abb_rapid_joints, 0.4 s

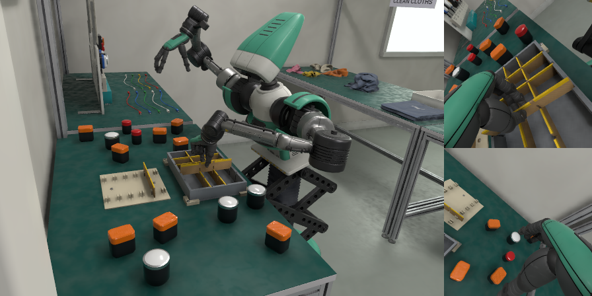R joints 154 61 -82 115 102 -103 56, 423 -197 337, 0 0 -100, 100 0 0, 96, tips 15 -12 123, 21 106 124, 4 106 125, -13 107 122, -28 104 102. L joints 118 66 -96 124 123 -60 -44, 410 98 70, -1 -6 -100, 9 99 -6, 0, tips 15 -40 124, 24 -54 125, 7 -54 125, -10 -42 56, -22 -41 51. Torso joints 123. Camera 864 1050 590, -43 -81 -40, -89 45 5
T_ROB_R: MoveAbsJ [154.4,60.6,-82.5,115.4,101.9,-102.6,56.4], vmax, fine, tool0;
T_ROB_R: g_MoveTo 96.0;
T_ROB_R: Set_thumb [14.9,-12.0,123.1];
T_ROB_R: Set_index [21.1,105.6,124.2];
T_ROB_R: Set_middle [3.9,106.3,125.3];
T_ROB_R: Set_ring [-12.6,106.7,121.6];
T_ROB_R: Set_little [-28.2,104.3,102.2];
T_ROB_L: MoveAbsJ [118.4,66.0,-96.0,124.2,123.5,-59.7,-44.4], vmax, fine, tool0;
T_ROB_L: g_MoveTo 0.0;
T_ROB_L: Set_thumb [15.0,-40.0,123.8];
T_ROB_L: Set_index [23.7,-53.7,125.0];
T_ROB_L: Set_middle [6.6,-53.6,124.7];
T_ROB_L: Set_ring [-9.7,-42.1,56.4];
T_ROB_L: Set_little [-21.8,-41.5,51.3];
Set_torso [122.7];

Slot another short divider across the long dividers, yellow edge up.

T_ROB_L: MoveAbsJ [117.4,66.0,-96.4,124.3,122.6,-58.9,-44.8], vmax, fine, tool0;
T_ROB_L: Set_thumb [16.0,-48.9,120.7];
T_ROB_L: Set_index [22.1,-49.0,124.0];
T_ROB_L: Set_middle [6.1,-48.8,122.2];
T_ROB_L: Set_ring [-9.8,-42.2,56.1];
T_ROB_L: Set_little [-21.2,-40.7,52.1];
